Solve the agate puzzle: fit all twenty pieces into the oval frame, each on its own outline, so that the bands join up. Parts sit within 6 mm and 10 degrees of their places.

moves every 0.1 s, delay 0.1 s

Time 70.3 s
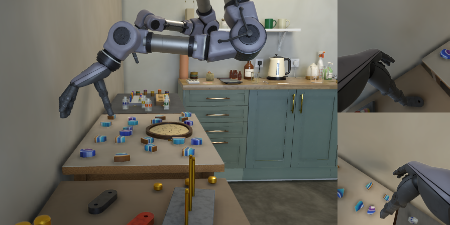C512 R445520639500600500400500493096t515488623i526605624m505606625r484606622l460602603e545477671 L447546462500600500600500507096t515512623i526395624m505394625r484394622l460398603e552499472

hold
Lm500502500
Lm500519499r501511501l500502501
Lm500544485r504542494l505524507
Lm500556462r505563467l511553495
Li500501500m500542456r504552447l512561467
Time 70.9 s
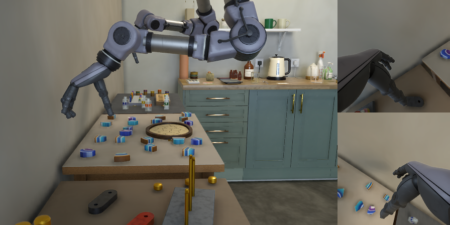C512 R445520639500600500400500493096t515488623i526605624m505606625r484606622l460602603e545477671 L447546462500600500600500507086t515512623i526395624m505426618r486422621l463412609e552499472

Lm500519468r501524456l507540453
Lr500505478l502512465
Li500499500m500502493r500501493l499499484
Li500501501m500500495r500500495l500499494
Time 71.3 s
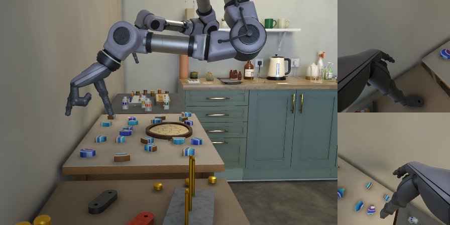C512 R445520639500600500400500493096t515488623i526605624m505606625r484606622l460602603e545477671 L447546462500600500600500507071t515512623i526395624m505457578r489461570l473463563e552499472

L502500501501503499500t500497501i499508501l500500496
L505501502502507496500t500493501i499512501l500500498
L509502502504512493500t500490501i499512500
L513502504506518490500t500489501i499511496
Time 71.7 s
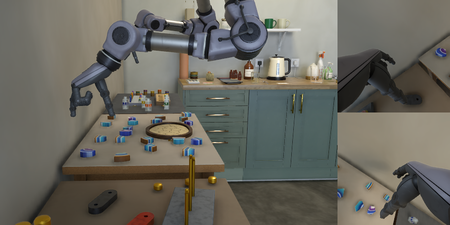C512 R445520639500600500400500493096t515488623i526605624m505606625r484606622l460602603e545477671 L449546463504600502600496499062t515507624i525405626m505456574r489460566l473463560e552498469

L516503505506522487500t500490498i499510491
L517503506505523486500t500489493i499510487
L517504507504524485500t500489489i499509488
L518504507503525484500t500490486i500504494
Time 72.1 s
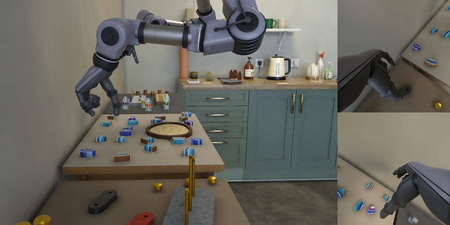C512 R445520639500600500400500493096t515488623i526605624m505606625r484606622l460602603e545477671 L457548465524597505592479467040t515493621i524420615m505456574r489460566l473462560e548494458

L517503508502524484500t500494494i500500499
L516503508500522485500t500493501i499507497m500500498r500500498l500500499
L512503507499518488500t500500498i500501498m500501500r500499500l500500499
L508502505499512492500t500499499i500501500m500500501l500500499
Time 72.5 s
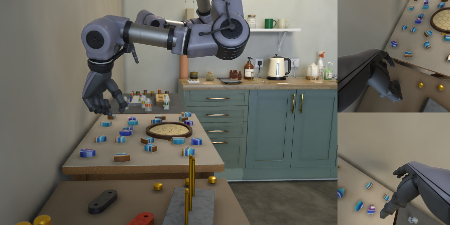C512 R445520639500600500400500493096t515488623i526605624m505606625r484606622l460602603e545477671 L465549468545589495569462438028t515484613i523426610m505456573r489460565l473462559e539497462

L505501502500507495500t501489493i500508497m500500499r500500499l500500499
Lt500501498i500499500m500499500r500501500l500500501
L500500500t500500499i500501499l500500501
Lt500505500i501494502m500500501r500500501
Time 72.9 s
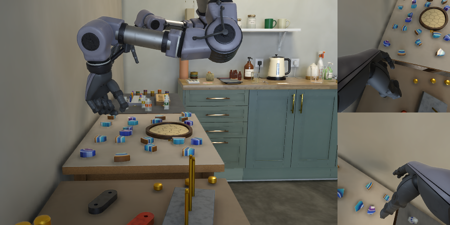C512 R445520639500600500400500493096t515488623i526605624m505606625r484606622l460602603e545477671 L467549469550586490560458433022t516480609i523428608m505456573r489460565l473462559e535500466

hold
B499499498
Lt500501500i500499500 B497498492
B495496485
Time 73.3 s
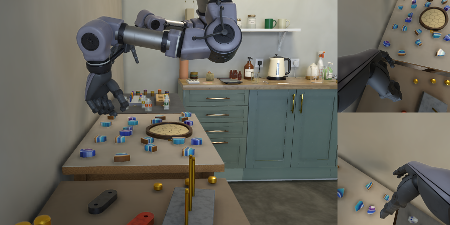C512 R445520639500600500400500494096t515488623i526605624m505606625r484606622l460602603e546477671 L466549470550586490560458432027t516483608i524424610m505456574r489460566l473462559e535500466

B492494477
B490491469
B487490462
B485488456
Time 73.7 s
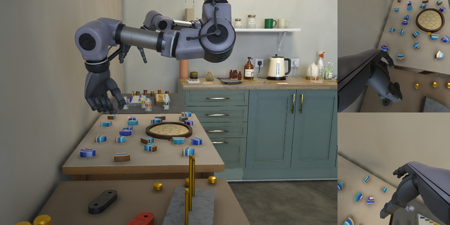C512 R456520650500600500400500502096t515488623i526605624m505606625r484606622l460602603e557477673 L464549479549586486555457428028t516483609i524424610m505456574r489460566l473462559e532500469

B482486449
B480485443
B478484438
B477483433
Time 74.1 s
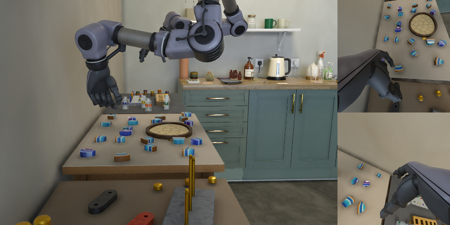C512 R484520670500600500402500520096t515488623i526605624m505606625r484606622l460602603e590477674 L460549501545586477540457419028t516483609i524424610m505456574r489460566l473462559e525500480

B475482429
B474481426
B473480423
B471479418
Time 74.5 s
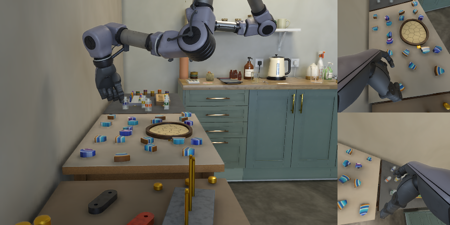C512 R522520688500600500409500542096t515488623i526605624m505606625r484606622l460602603e626477668 L460549528539586468521457412028t516483609i524424610m505456574r489460566l473462559e519500493

B470479417
B471479419
B471479417
L501500500500500500500 B471479417
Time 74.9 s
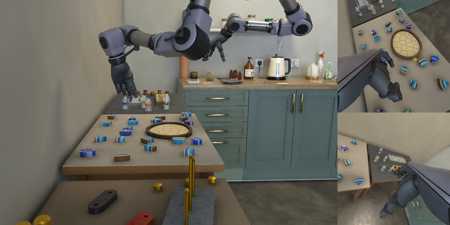C512 R563520696500600500421500561096t515488623i526605624m505606625r484606622l460602603e655477657 L468549554531586460501457410028t516483609i524424610m505456574r489460566l473462559e517500505

B471479419
B473480423
L499500500 B473481424
B474482428
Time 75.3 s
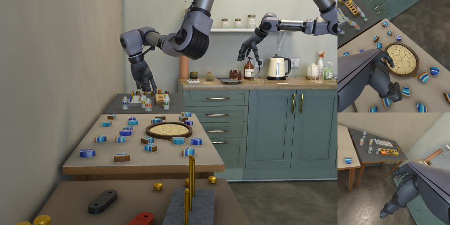C512 R609520695500600500438500578096t515488623i526605624m505606625r484606622l460602603e689477633 L482549580520586453479457412028t516483609i524424610m505456574r489460566l473462559e518500520

B476482432
B478483436
B480485443
B482486447
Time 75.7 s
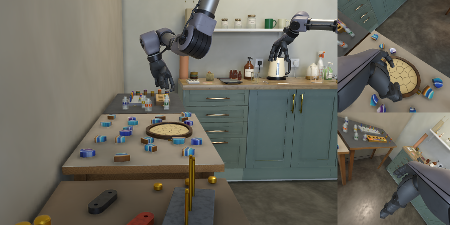C512 R649520683500600500457500590096t515488623i526605624m505606625r484606622l460602603e717477602 L500549600509586450460457419028t516483609i524424610m505456574r489460566l473462559e522500536

B485488454
B487490461
B489492469
B491493475
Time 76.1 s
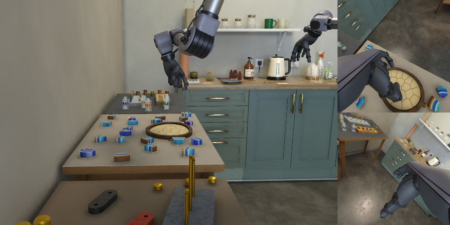C512 R668520674500600500467500594096t515488623i526605624m505606625r484606622l460602603e725477588 L510549608504586449451457424028t516483609i524424610m505456574r489460566l473462559e525500541

L500500500 B494495483
B497497491
hold
hold
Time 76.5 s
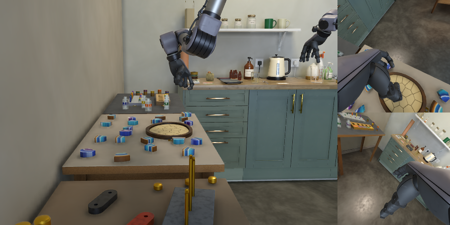C512 R676520670500600500472500596096t515488623i526605624m505606625r484606622l460602603e729477579 L515550611501586449448457426028t516483609i524424610m505456574r489460566l473462559e527500544

hold
hold
L493500499500495500500
L484500498501490500500
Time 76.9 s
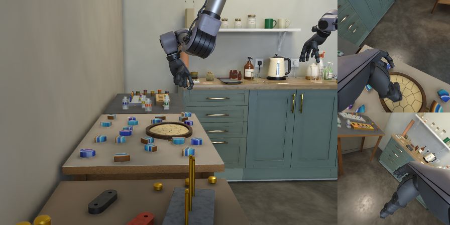C512 R675520670500600500471500596096t515488623i526605624m505606625r484606622l460602603e729477579 L515550611502586449449457426028t516483609i524424610m505456574r489460566l473462559e527500544

L474501496502484501500
L467501494502478501500
L461501493502474501500
L459501493502473502500
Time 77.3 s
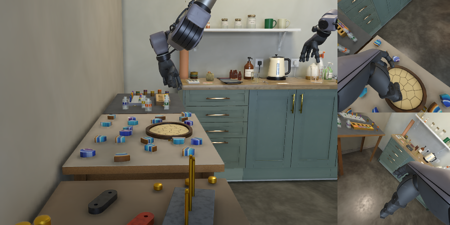C512 R675520670500600500471500596096t515488623i526605624m505606625r484606622l460602603e729477579 L503550609514587453471458414028t516483609i524424610m505456574r489460566l473462559e515492537

L459501493502472502500
L460501493502472502500
L459502493502472503500
L460502493501474503500
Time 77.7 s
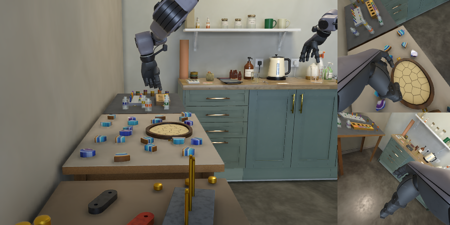C512 R675520670500600500471500596096t515488623i526605624m505606625r484606622l460602603e729477579 L485550607530589465511460409028t516483609i524424610m505456574r489460566l473462559e501478528

L463501493501475503500
L467501494501477503500
L476501495500483502500
L484501497500489501500
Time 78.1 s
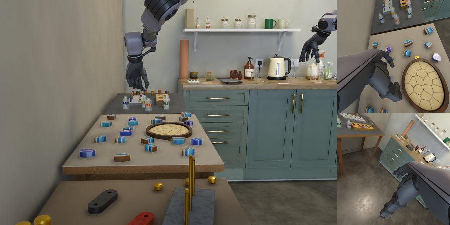C512 R675520670500600500471500596096t515488623i526605624m505606625r484606622l460602603e729477579 L470551604537590478544462418028t516483609i524424610m505456574r489460566l473462559e494469525

L492500498500495501500
hold
hold
hold
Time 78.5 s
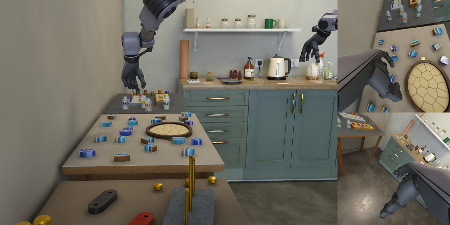C512 R675520670500600500471500596096t515488623i526605624m505606625r484606622l460602603e729477579 L467551603537591480550463422028t516483609i524424610m505456574r489460566l473462559e493467524

hold
L496505499501496502500i500499500
L492511498502491504500
L486518497503485506500
L481523497503481508500
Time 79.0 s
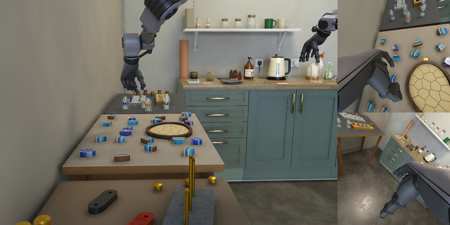C512 R675520670500600500471500596096t515488623i526605624m505606625r484606622l460602603e729477579 L465553603536592484556465425029t516484609i524423610m505456574r489460566l473462559e495469524

L479526497503479509500
L478528496502477511500
L478528496501476511500
L478528497500476511500
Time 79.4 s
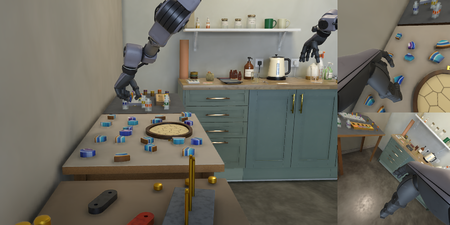C512 R675520670500600500471500596096t515488623i526605624m505606625r484606622l460602603e729477579 L455566602525597498583478448029t516484609i524423610m505456574r489460566l473462559e507484527

L477529498499476512500
L478528498499477512500
L481526499498479511500
L482523499497481509500
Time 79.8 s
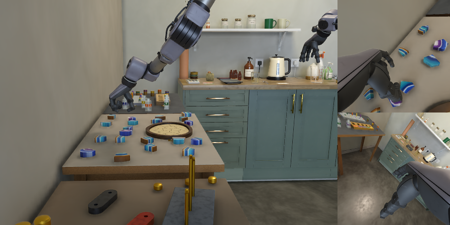C512 R675520670500600500471500596096t515488623i526605624m505606625r484606622l460602603e729477579 L446577600511599503597490477029t516484609i524423610m505456574r489460566l473462559e514492537

L487517500498486507500
L491511500498490505500
L496506500
hold
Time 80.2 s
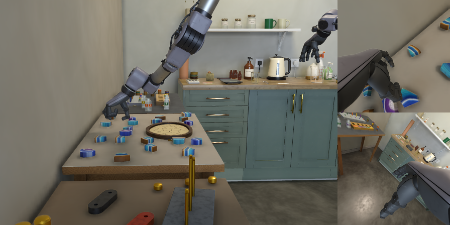C512 R675520670500600500471500596096t515488623i526605624m505606625r484606622l460602603e729477579 L440585600501600501600499499029t516484609i524423610m505456574r489460566l473462559e518496552

L499500499500499501500
hold
hold
B499501500
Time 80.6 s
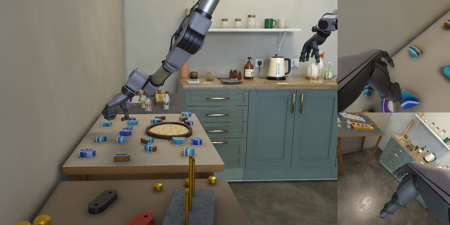C512 R675520670500600500471500596096t515488623i526605624m505606625r484606622l460602603e729477579 L439585600500600500600500500029t516484609i524423610m505456574r489460566l473462559e518496553

B493505502
B480512504
B467520506
B458526508
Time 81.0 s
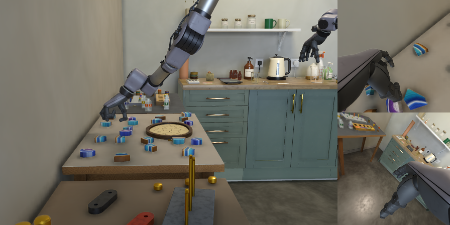C512 R672520662500600500470500596096t515488623i526605624m505606625r484606622l460602603e726477572 L437585590500600500600500502029t516484609i524423610m505456574r489460566l473462559e516496543

B455528509
B458527508
B466522507
B477515505
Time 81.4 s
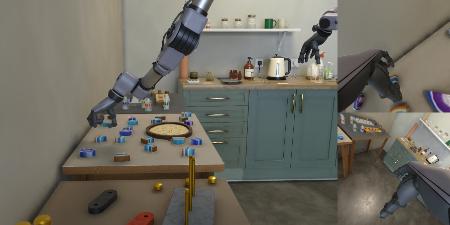C512 R663521642500600500468500595096t515488623i526605624m505606625r484606622l460602603e720477554 L430585564500600500600500504029t516484609i524423610m505456574r489460566l473462559e510496520

B491505502
hold
hold
hold
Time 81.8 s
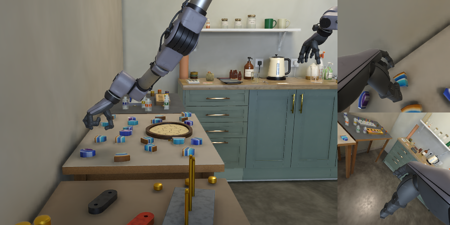C512 R663520640500600500468500595096t515488623i526605624m505606625r484606622l460602603e720477551 L430585561500600501600500504029t516484609i524423610m505456574r489460566l473462559e510496516

hold
hold
L501506499
L501513498
